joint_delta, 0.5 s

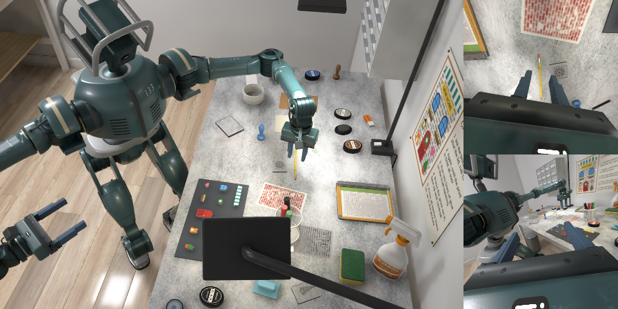R joints 74 86 -77 93 -1 91 -93, 365 -314 239, -13 99 0, 99 13 0, 90. L joints 93 64 -86 90 -89 96 -34, 483 387 100, 1 0 -100, -87 -50 -1, 36. Torso joints 268. Base. Camera 1089 -317 1086, -55 40 -73, 60 80 -2

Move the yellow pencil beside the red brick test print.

L461610493560487460602500 B500500500
